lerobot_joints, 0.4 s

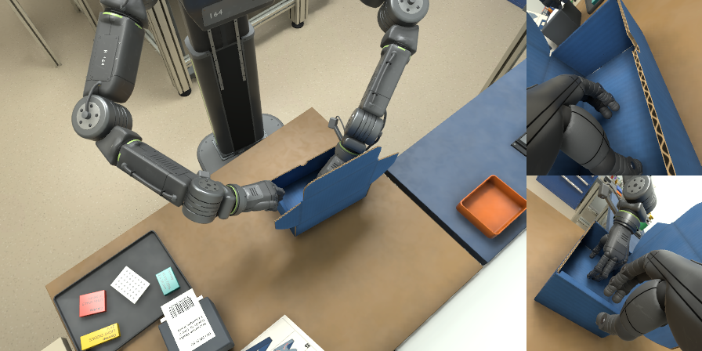R joints 54 42 -60 78 109 -65 -68, 539 -148 114, 2 21 -98, 6 98 21, 19, tips 13 24 104, 19 56 105, 6 56 105, -8 34 49, -18 34 46. L joints 66 27 -95 78 88 -35 -25, 530 24 14, 0 0 -100, -34 94 -1, 57, tips 12 -2 104, 19 -72 105, 5 -70 104, -8 -34 54, -18 -33 49. Torso joints 802. Base. Camera 893 -281 938, -45 17 -88, 45 89 -6
{"right_j1.pos": 54.5, "right_j2.pos": 42.5, "right_j3.pos": -59.6, "right_j4.pos": 78.3, "right_j5.pos": 108.7, "right_j6.pos": -65.2, "right_j7.pos": -68.2, "right_grip.pos": 24, "right_thumb_x.pos": 12.9, "right_thumb_y.pos": 24.3, "right_thumb_z.pos": 103.7, "right_index_x.pos": 19.3, "right_index_y.pos": 56.2, "right_index_z.pos": 105.1, "right_middle_x.pos": 5.7, "right_middle_y.pos": 56.5, "right_middle_z.pos": 105.0, "right_ring_x.pos": -8.3, "right_ring_y.pos": 34.3, "right_ring_z.pos": 49.1, "right_little_x.pos": -18.2, "right_little_y.pos": 33.6, "right_little_z.pos": 45.6, "left_j1.pos": 66.2, "left_j2.pos": 27.5, "left_j3.pos": -95.0, "left_j4.pos": 78.3, "left_j5.pos": 87.5, "left_j6.pos": -35.3, "left_j7.pos": -25.4, "left_grip.pos": 71, "left_thumb_x.pos": 12.1, "left_thumb_y.pos": -1.5, "left_thumb_z.pos": 104.0, "left_index_x.pos": 19.1, "left_index_y.pos": -71.8, "left_index_z.pos": 104.7, "left_middle_x.pos": 5.4, "left_middle_y.pos": -70.1, "left_middle_z.pos": 104.2, "left_ring_x.pos": -8.1, "left_ring_y.pos": -33.9, "left_ring_z.pos": 54.2, "left_little_x.pos": -17.5, "left_little_y.pos": -32.9, "left_little_z.pos": 48.7, "t1.pos": 802.4, "forward.pos": 0.0, "left.pos": 0.0, "turn_left.pos": 0.0}

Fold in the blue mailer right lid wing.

{"right_j1.pos": 60.2, "right_j2.pos": 40.6, "right_j3.pos": -55.9, "right_j4.pos": 61.2, "right_j5.pos": 110.3, "right_j6.pos": -71.7, "right_j7.pos": -72.8, "right_grip.pos": 26, "right_thumb_x.pos": 13.2, "right_thumb_y.pos": 22.1, "right_thumb_z.pos": 104.4, "right_index_x.pos": 19.3, "right_index_y.pos": 56.3, "right_index_z.pos": 105.1, "right_middle_x.pos": 5.6, "right_middle_y.pos": 56.9, "right_middle_z.pos": 105.0, "right_ring_x.pos": -8.3, "right_ring_y.pos": 33.1, "right_ring_z.pos": 54.0, "right_little_x.pos": -17.4, "right_little_y.pos": 32.2, "right_little_z.pos": 47.9, "left_j1.pos": 64.9, "left_j2.pos": 26.6, "left_j3.pos": -95.1, "left_j4.pos": 76.2, "left_j5.pos": 88.3, "left_j6.pos": -34.8, "left_j7.pos": -27.4, "left_grip.pos": 66, "left_thumb_x.pos": 12.8, "left_thumb_y.pos": -6.7, "left_thumb_z.pos": 104.3, "left_index_x.pos": 19.7, "left_index_y.pos": -72.2, "left_index_z.pos": 105.1, "left_middle_x.pos": 5.2, "left_middle_y.pos": -72.9, "left_middle_z.pos": 105.3, "left_ring_x.pos": -8.1, "left_ring_y.pos": -34.0, "left_ring_z.pos": 53.8, "left_little_x.pos": -18.1, "left_little_y.pos": -32.8, "left_little_z.pos": 47.8, "t1.pos": 801.3, "forward.pos": 0.0, "left.pos": 0.0, "turn_left.pos": 0.0}
